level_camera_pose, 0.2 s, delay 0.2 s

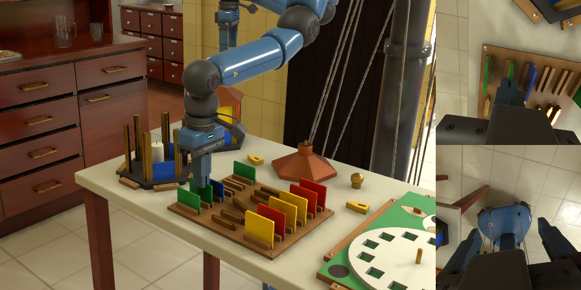R 40 321 1688, 0 100 0, 31 0 95, 94. L -30 468 945, 0 100 0, 66 0 75, 3. Base. Camera 526, 0 38 93, 100 -1 0
R510580672500600500531500595094 L492617486500600500566500575003 B500500500

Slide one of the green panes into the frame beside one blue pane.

L486598492500600500566500575000
